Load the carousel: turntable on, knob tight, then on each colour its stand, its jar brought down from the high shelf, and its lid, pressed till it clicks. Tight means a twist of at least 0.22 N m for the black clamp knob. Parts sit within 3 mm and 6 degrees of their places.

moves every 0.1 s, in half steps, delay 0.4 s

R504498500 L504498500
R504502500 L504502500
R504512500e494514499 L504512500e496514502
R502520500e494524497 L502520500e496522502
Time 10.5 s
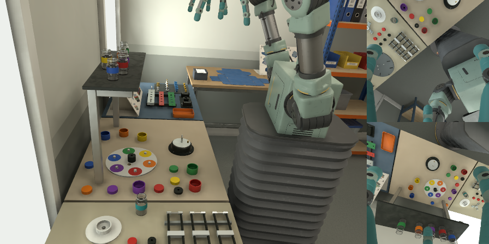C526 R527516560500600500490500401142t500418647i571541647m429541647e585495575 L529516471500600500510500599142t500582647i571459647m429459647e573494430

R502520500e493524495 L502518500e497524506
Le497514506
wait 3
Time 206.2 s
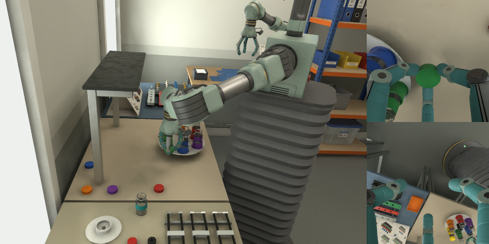C526 R599577656500600500495500400073t500456646i539522646m462522646e662547667 L495650505502600502487502401032t500524646i520489645m478487645e508574438

L507488572498500504500
L506496550
L505500526
hold
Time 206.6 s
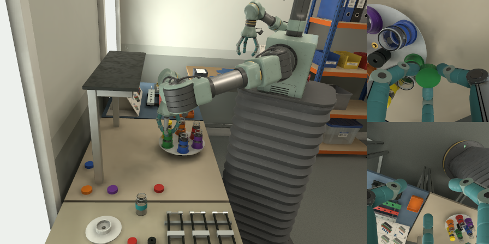C526 R599577656500600500495500400073t500456646i539522646m462522646e662547667 L493639520501600501487501401032t500524646i520489645m478487645e501572452

hold
Li477513487m523515487
hold
hold
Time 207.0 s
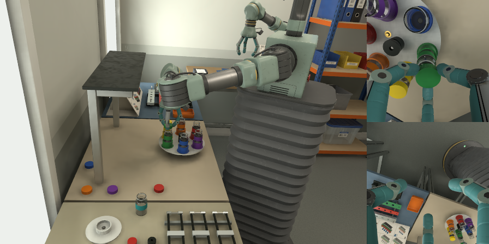C526 R599577656500600500495500400073t500456646i539522646m462522646e662547667 L493639529500600500487500401032t500524646i520489645m478487645e499573459

L502506498498500502500
L504516500496500504500
L504520498
L504520498
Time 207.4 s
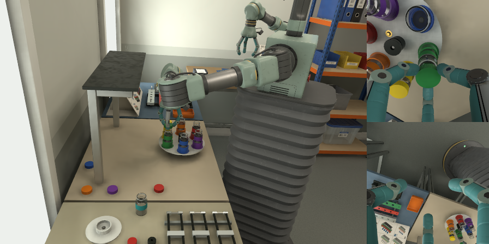C526 R599577656500600500495500400073t500456646i539522646m462522646e662547667 L494639529500600500487500401032t500524646i519488645m477488645e499573459

L502516498
L502516498
L502516498
L502514498
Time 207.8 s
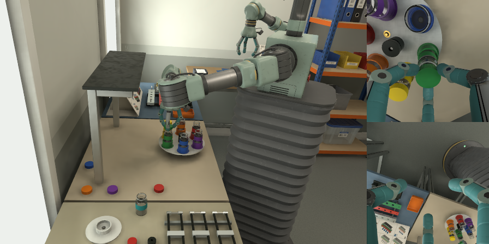C526 R599577656500600500495500400073t500456646i539522646m462522646e662547667 L494641529498600499487498401032t500524646i519488645m477488645e499574460

L502512498e498500506
L502510498e498500504
L502510498
L502508498
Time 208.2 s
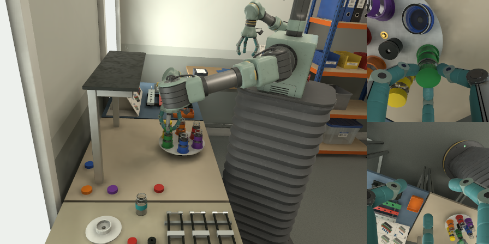C526 R599577656500600500495500400073t500456646i539522646m462522646e662547667 L494644529498600499487498401032t500524646i519488645m477488645e499576460

L500502498t500480490i479514488
L500496498
L502490498
L502486498
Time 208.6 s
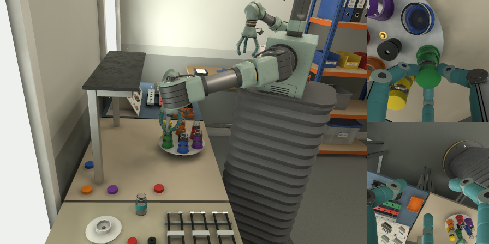C526 R599577656500600500495500400073t500456646i539522646m462522646e662547667 L494645529498600499487498401031t500524646i519489645m477488645e499575460

L502484496
hold
hold
L502496498
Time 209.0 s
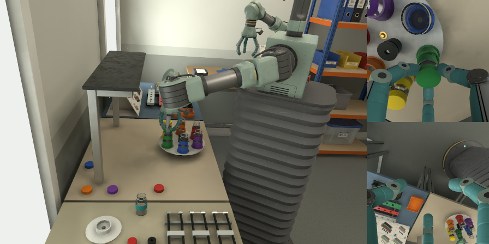C526 R599577656500600500495500400073t500456646i539522646m462522646e662547667 L494645529498600498487498401032t500524645i520489645m477488645e499575460

hold
hold
L500502498
L500508496
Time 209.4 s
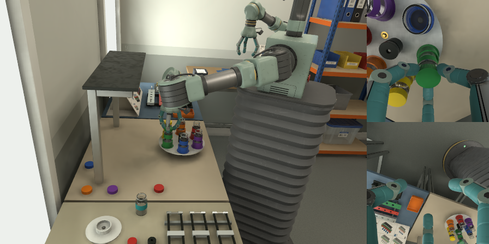C526 R599577656500600500495500400073t500456646i539522646m462522646e662547667 L494643529498600499487498401032t500523645i520489645m477488645e499574460

L502510496
L502508496
L502504496
hold
hold
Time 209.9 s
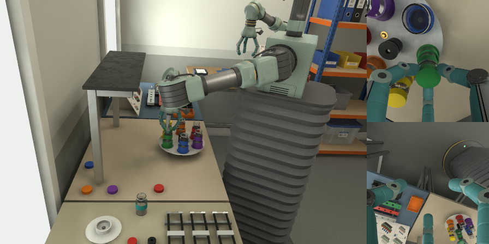C526 R599577656500600500495500400073t500456646i539522646m462522646e662547667 L494644529498600498487498401032t500523645i520489645m477488645e499575460

hold
L502498498t500485494i483510492m519511491
Lt500495498i494504498m507504498
L502496500t500501500i501500500m499500500
L502494500t500502500i502499500m498499500
L502484498t500503500i503499500m498499500
L500472494t500503500i503498500m497498500
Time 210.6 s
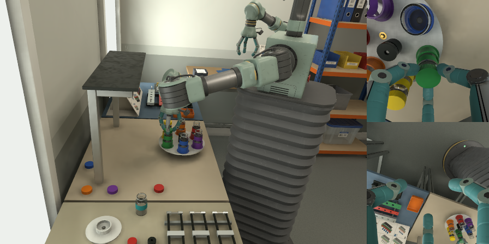C526 R599577656500600500495500400073t500456646i539522646m462522646e662547667 L494645529498600499487498401032t500524646i520488646m477487646e499575460

L495468476500502500500t500513500i512493500m489494500
L490474452502504500500m491494501
L482490421502508498500i509495501
L477506393502508498500
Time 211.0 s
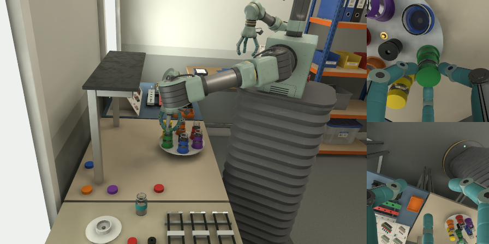C526 R599577656500600500495500400073t500456646i539522646m462522646e662547667 L494643529498600499487498401039t500528646i523487646m475486646e499574460

L478524377502510498500t500501501
L482536369502510498500i501499500
L488546370502510498500
L492554372500510498500
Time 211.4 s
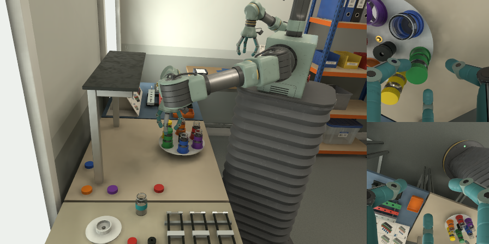C526 R599577656500600500495500400073t500456646i539522646m462522646e662547667 L491641519499600499484499401062t500539646i533481647m466480647e501571450

L496558374500510500500
L498560374500510500500
L498560374500510500500e553488434
L498558376500510500500e548486444
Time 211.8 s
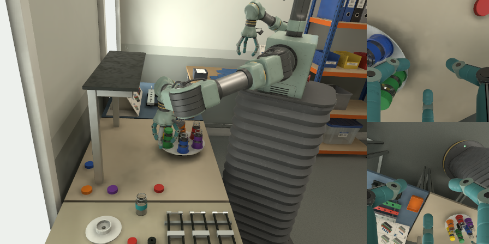C526 R599577656500600500495500400073t500456646i539522646m462522646e662547667 L489648498500600500478500402063t500540647i534480647m466480647e510571433

L499552386500508502500
L500544400500506502500
L501534422
L502522446
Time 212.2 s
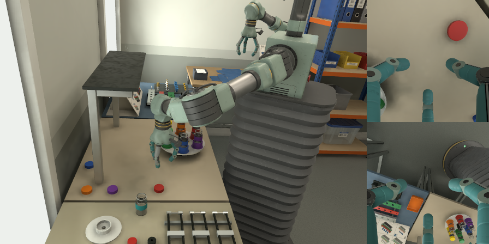C526 R599577656500600500495500400073t500456646i539522646m462522646e662547667 L488658478500600500473500404063t500540647i534480647m466480647e519570422

L501512470
L501504486
hold
hold
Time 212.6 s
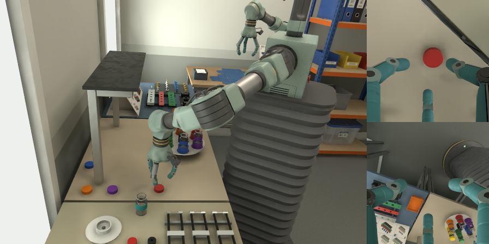C526 R599577656500600500495500400073t500456646i539522646m462522646e662547667 L488665463500600500470500405063t500540647i534480647m466480647e525568416

hold
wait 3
L502498502
hold
hold
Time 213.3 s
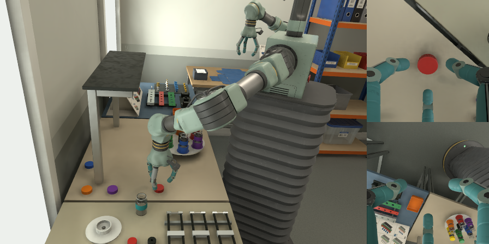C526 R599577656500600500495500400073t500456646i539522646m462522646e662547667 L488666462500600500470500405063t500540647i534480647m466480647e525568415

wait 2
L504508498t500494500i496503500m505503500
L504518498
L504528498t500494500i496503500
L502532498t500494500i496502500m505503500
L502530498t500494500i496502500m505503500
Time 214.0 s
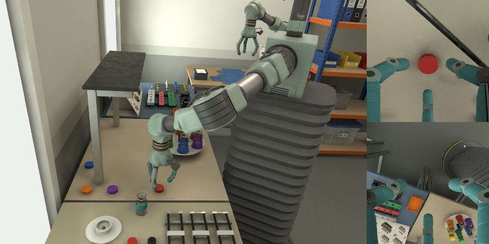C526 R599577656500600500495500400073t500456646i539522646m462522646e662547667 L488666462500600500470500405063t500540647i534480647m466480647e525568416

L502524500t500494500i496502500m505503500
L502516500500502500500t500494500i496502500m505503500
Lt500494500i496502500m505503500
L502504498t500494500i496502500m505503500
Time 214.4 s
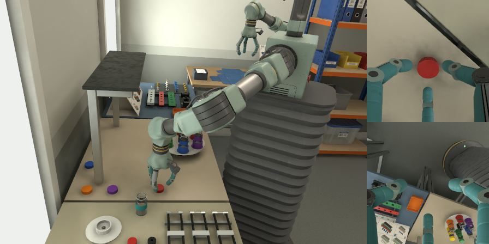C526 R599577656500600500495500400073t500456646i539522646m462522646e662547667 L488670462500600500470500405049t500531647i530483647m472484647e524571417

Lt500494500i496502500m505503500
Lt500496498i495503498m505503498
Lt500488494i485509493m516509492
L502498500t500481490i476514487m525514485
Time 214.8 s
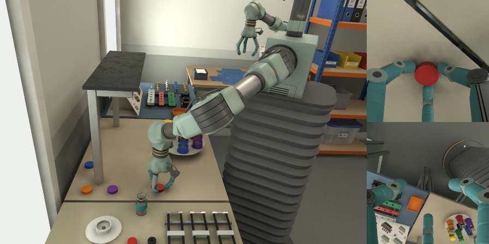C526 R599577656500600500495500400073t500456646i539522646m462522646e662547667 L488673462500600500469500405037t500524647i525485647m477487647e524572418

L502494500t500478489i473515485m527516483
L504478506t500479490i474515486
L507458514t500485493i481511491m519512489
L518436539500502500500t500486494i482510492m519511490
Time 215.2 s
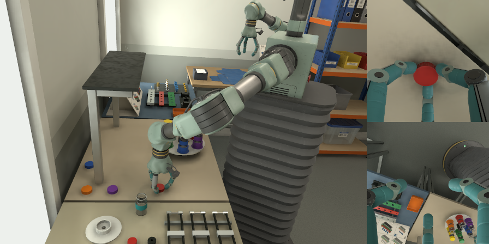C526 R599577656500600500495500400073t500456646i539522646m462522646e662547667 L488673462500600500469500405033t500522646i524486646m479488646e524572418

L529420567500504500500
L538416592500506500500
L545418606500506500500
L547422612500508498500t500484492i479512490m521513488e458498542
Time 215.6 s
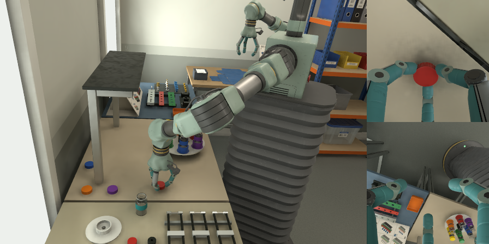C526 R599577656500600500495500400073t500456646i539522646m462522646e662547667 L489668464500600500469500405032t500522646i523487646m479488646e524570417

L549422614500508498500t500482491i477513488m524514486e450498552
L549422614500508500500t500484492i479512490m521513488
L551424614500508500500t500485493i481511491m520512489
L551428614500508500500t500486494i482510492m519511490
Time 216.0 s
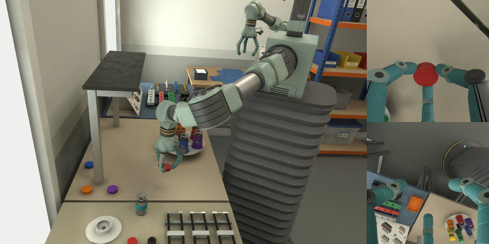C526 R599577656500600500495500400073t500456646i539522646m462522646e662547667 L495655480500600500466500406032t500522646i523486646m479488646e520569420

L551432616
L555442620500508500500
L558452624500508500500e436508627
L560468627500508500500e440510639
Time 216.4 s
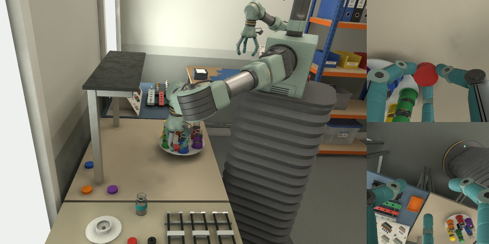C526 R599577656500600500495500400073t500456646i539522646m462522646e662547667 L503643499500600500462500408032t500522646i523486646m479488646e511569431

L562482627500506500500
L564496627500506500500
L564508625502506500500
L561516615502506500500
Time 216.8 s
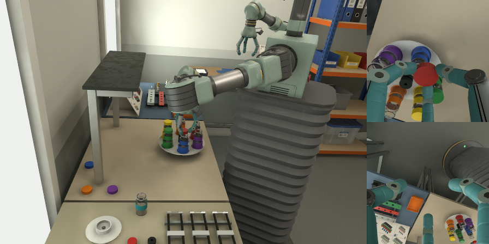C526 R599577656500600500495500400073t500456646i539522646m462522646e662547667 L512635519500600500458500409032t500522646i523486646m479488646e501571450

L557520600
L543518576
L532514551500502500500
L517508527
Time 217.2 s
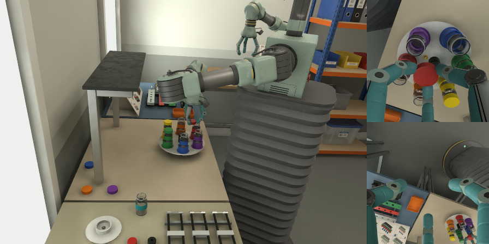C526 R599577656500600500495500400073t500456646i539522646m462522646e662547667 L522636540500600500455500411032t500522646i523486646m479488646e496575475

hold
hold
L502498498
hold
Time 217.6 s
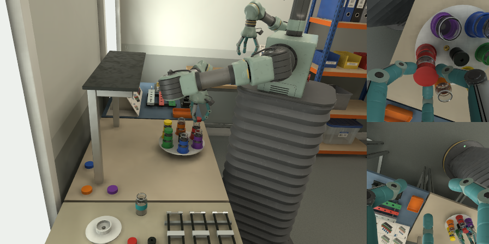C526 R599577656500600500495500400073t500456646i539522646m462522646e662547667 L528639551500600500454500411032t500522646i523486646m479488646e497579488

hold
hold
hold
L500498494
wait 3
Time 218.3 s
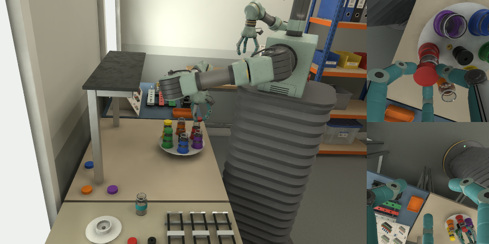C526 R599577656500600500495500400073t500456646i539522646m462522646e662547667 L528639552500600500453500411032t500522646i523486646m479488646e497579489

hold
L498504498502500500500
L494512496
L492518496
L496518496
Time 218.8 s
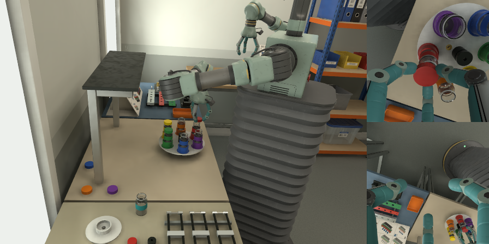C526 R599577656500600500495500400073t500456646i539522646m462522646e662547667 L528639551500600500453500411032t500522646i523486646m479488646e497579488

L500518498
L502516498
L502514498
L500514498
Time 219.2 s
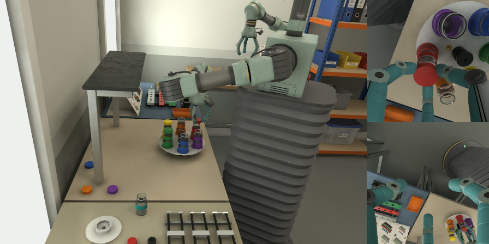C526 R599577656500600500495500400073t500456646i539522646m462522646e662547667 L527642551500600501454500411032t500522646i523486646m479488646e497581487

L500512498
L500512498
Lt500484493i479511490m522512488
Lt500482491i476512488m524514486
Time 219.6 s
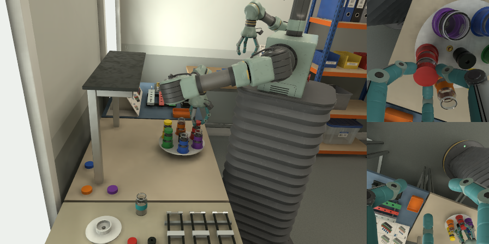C526 R599577656500600500495500400073t500456646i539522646m462522646e662547667 L527644551500600501453501411032t500522646i523486646m479488646e498582487

L502502496t500480490i474514486m526515484
L502496496
L502490496
L502484498
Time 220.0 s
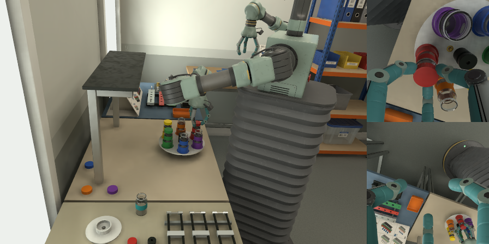C526 R599577656500600500495500400073t500456646i539522646m462522646e662547667 L527645551500600501454501411032t500522646i523487646m479488646e498583487

L502484498t500483492i477512488m523513487
Lt500486495i481509492m519511491
Lt500486494
Lm519511490
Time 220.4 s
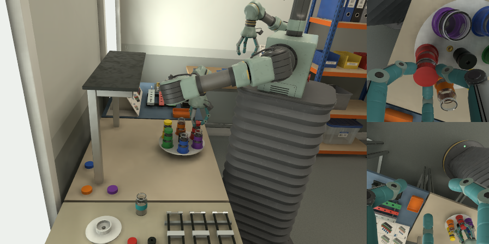C526 R599577656500600500495500400073t500456646i539522646m462522646e662547667 L527644551500600501453501411032t500521646i523487646m479488646e498582487

Li482510492
hold
L500500496
L500504496
